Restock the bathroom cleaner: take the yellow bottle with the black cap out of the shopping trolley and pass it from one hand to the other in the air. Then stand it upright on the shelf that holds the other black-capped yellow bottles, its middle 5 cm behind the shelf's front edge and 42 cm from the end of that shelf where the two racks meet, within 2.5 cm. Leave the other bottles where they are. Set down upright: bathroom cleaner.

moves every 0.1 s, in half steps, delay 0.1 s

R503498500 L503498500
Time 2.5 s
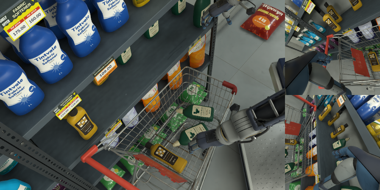C560 R538722444500600500400500497081t513490603i518589604m503590605r489590602e612625406 L516741328500600500600500503080t513510603i518411604m503411605r489410602e592630325

R503502500 L503502500
R503508500e500510500 L503508500e500510500
R502520501e500522500 L502520501e500522500
R503530500e501534498 L502530501e502534501
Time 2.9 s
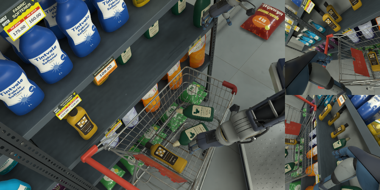C560 R538724444500600500400500497081t513490603i518589604m503590605r489590602e612626406 L516743328500600500600500503080t513510603i518411604m503411605r489410602e592631325

R503538500e500540500 L503538500e500540500
R503546500e496542502 L503546500e497544498
R503552500e492544504 L503550500e491546495
R503546500e496542502 L503546500e496544499
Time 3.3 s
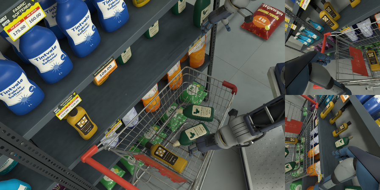C560 R538733444500600500400500497081t513490603i518589604m503590605r489590602e612634406 L516752328500600500600500503080t513510603i518411604m503411605r489410602e591639324

R503540500e500542500 L503540500e500542500
R503538500e500542500 L503538500e500542500
R503542500e499542502 L501540498e498542499
R503540500e500542500 L501538498e500542500
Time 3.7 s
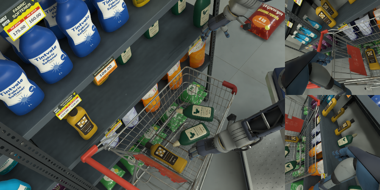C560 R538742444500600500400500497081t513490603i518589604m503590605r489590602e611643407 L516761328500600500600500503080t513510603i518411604m503411605r489410602e591648324

R503540500e500542500 L503540500e500542500
R501538498e501542498 L503538500e502542501
R502540501e500542500 L503540500e500542500
R502540501e499542502 L503542500e498542499
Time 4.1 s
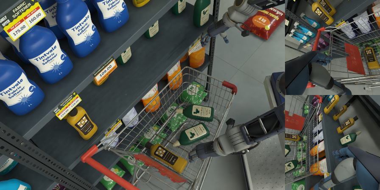C560 R538751444500600500400500497081t513490603i518589604m503590605r489590602e611652407 L516770328500600500600500503080t513510603i518411604m503411605r489410602e591657324

R503538500e500542500 L503540500e500542500
R503538500e501542498 L500538500e502542501
R503542500e500542500 L500540500e499542502
R502542501e499542502 L503540500e500542500
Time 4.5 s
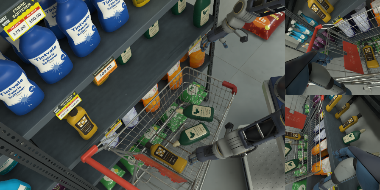C560 R538760444500600500400500497081t513490603i518589604m503590605r489590602e611661406 L516779328500600500600500503080t513510603i518411604m503411605r489410602e591666324

R503540500e500542500 L503540500e500542500
R501540498e500542500 L503540500e500542500
R501540498e500542500 L502540501e500542500
R502540501e500542500 L502540501e500542500
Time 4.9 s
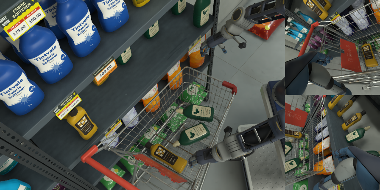C560 R538770444500600500400500497081t513490603i518589604m503590605r489590602e611670407 L516789328500600500600500503080t513510603i518411604m503411605r489410602e591675324

R503534500e504542498 L503534500e504540501
R503526500e508540496 L503526500e512536504
R502514501e505526497 L501514498e508524503
R502506501
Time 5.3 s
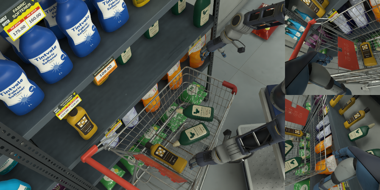C560 R538777444500600500400500497081t513490603i518589604m503590605r489590602e612679406 L516796328500600500600500503080t513510603i518411604m503411605r489410602e592684325

L502500501
R503500500
hold
hold
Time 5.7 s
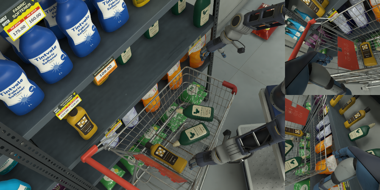C560 R538777444500600500400500497081t513490603i518589604m503590605r489590602e612680406 L516796328500600500600500503080t513510603i518411604m503411605r489410602e592685325

L491496511505498504500t500499500r500503500
L477494525508496506500t500490503i500506502m500503501
L466492540514494508500t500498501i500502501m500503500
L455494554517492511500
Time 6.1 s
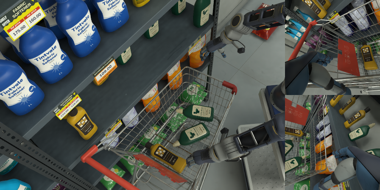C560 R538777444500600500400500497081t513490603i518589604m503590605r489590602e612680406 L513795332497600504600502505080t513506605i518414605m503412606r490413602e591685325

L446502565517486511500
L439514574518482509500
L437534573517476508500
L441554565512472504500
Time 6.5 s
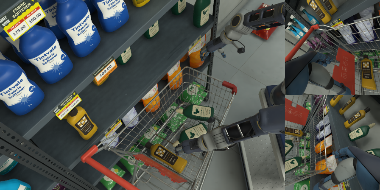C560 R538777444500600500400500497081t513490603i518589604m503590605r489590602e612680406 L500797346489598516598508517080t513508604i518414605m503414605r489413602e582689328

L448572556504470501500
L454586545500468500500
L460594535497466498500
L465598526494466495500
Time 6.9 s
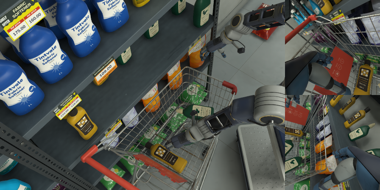C560 R538777444500600500400500497081t513490603i518589604m503590605r489590602e612680406 L489814357485598517592507539080t513508604i518414605m503414605r489413602e565701342

L471602520492466494500e439588571
L475604516492468494500
R501498498 L479604511491468493500
L483600509491470493500
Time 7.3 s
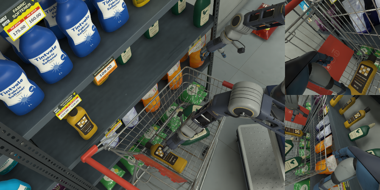C560 R538777444500600500400500497081t513490603i518589604m503590605r489590602e613680406 L482836361487599508580506560080t512508604i518414605m503414605r489413602e551719357

L485594509493472492500
L489586507493476492500
L495574506492480494500
L498564506494482495500
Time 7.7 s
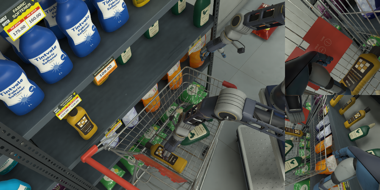C560 R538777444500600500400500497081t513490603i518589604m503590605r489590602e613680406 L479856363493600500567505574080t513508604i518414605m503414605r489413602e542740363

L498554506495486496500
L499544504498488496500
L500532503500492497500
L500522500498494499500
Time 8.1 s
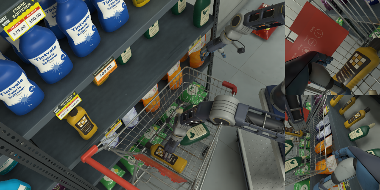C560 R538777444500600500400500497081t513490603i518589604m503590605r489590602e613680406 L479868364497600496559505581080t513508604i518414605m503414605r489413602e539754364

L502510501
L502502501
hold
hold
hold
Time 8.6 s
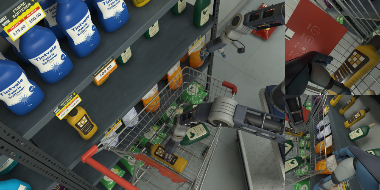C560 R538777444500600500400500497081t513490603i518589604m503590605r489590602e613680406 L479870364497600495558505582080t513508604i518414605m503414605r489413602e538758365

hold
L501496498
hold
L500496500
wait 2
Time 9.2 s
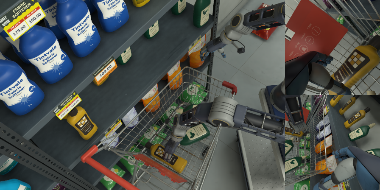C560 R538777444500600500400500497081t513490603i518589604m503590605r489590602e613680406 L479870364497600495558505582080t513508604i518414605m503414605r489413602e538757365

L497510498
L491524493
L487540490
L485548490
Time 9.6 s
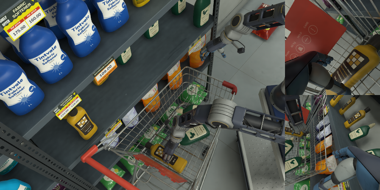C560 R538777444500600500400500497081t513490603i518589604m503590605r489590602e613680406 L477873363497600495558505582080t513508604i518414605m503414605r489413602e538760364

L488550493
L494546495
L498540499
L500532500
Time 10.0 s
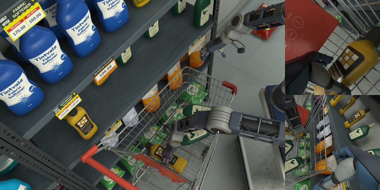C560 R538777444500600500400500497081t513490603i518589604m503590605r489590602e613680406 L475884362497600495558505582080t512508604i518414605m503414605r489413602e536772363

L500524500
L501516498
L502510497m500498500
Lm500496499
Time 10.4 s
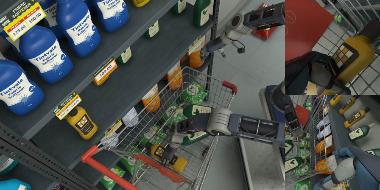C560 R538777444500600500400500497081t513490603i518589604m503590605r489590602e613680406 L475888362497600495557506582080t512508604i518412605m503416606r489413602e537778363

Li500503501
Lm500495499
Lt500493500i500501500m500503499r500505500
Lm500504500
Lt500498501m500499500r500505500
L503502500t500483503i500511503m500504501
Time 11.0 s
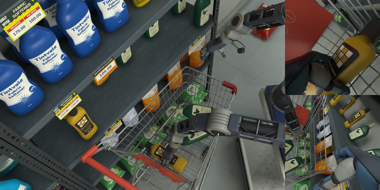C560 R538777444500600500400500497081t513490603i518589604m503590605r489590602e612680406 L474889362497600495558506582077t513504604i518412605m504418605r490417602e537778363

Lt501464501i499520504m500509500
Lt503448495i499528503m500513499r500507501
Lt503451495m500513499r500508501
Lm500513499
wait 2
R501496496497500500500t500505501i500495501m500495500r500495500 L507488501
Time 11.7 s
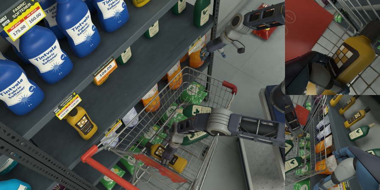C560 R538777444500600500400500497081t513490603i518589604m503590605r489590602e612680406 L474888362497600495558506582074t512503605i517414605m503419606r489419602e537778363

R499492492493498499500 L512472504
R499490489491498498500i500494501m500495500r500495500 L514448508
R497490488490498497500t500506500i500495500m500495500r500495500 L517428511e504426514
R495490483488498499500m500495500r500495500 L520406513t501453494i500520502m501513499
